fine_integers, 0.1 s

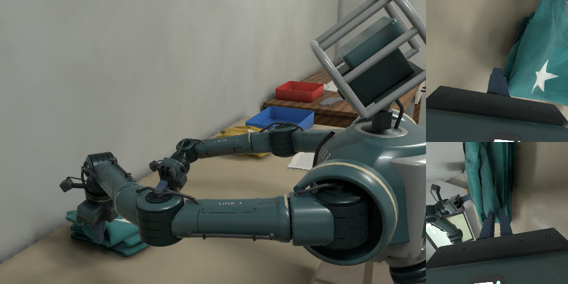R 632 -96 66, 2 89 -45, 9 -45 -89, 12. L 645 141 61, 22 -14 -96, -2 -99 14, 0. Base. Camera -121 1066 676, 42 -86 -30, -90 -44 0
63162,-9634,6623,-20387,-802,-821,1218,64492,14077,6081,29786,-11,3335,0,0,0,0

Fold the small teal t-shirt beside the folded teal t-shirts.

63144,-9540,6712,-20287,-843,-900,618,64489,14077,6090,29786,-11,3338,0,-4,0,0
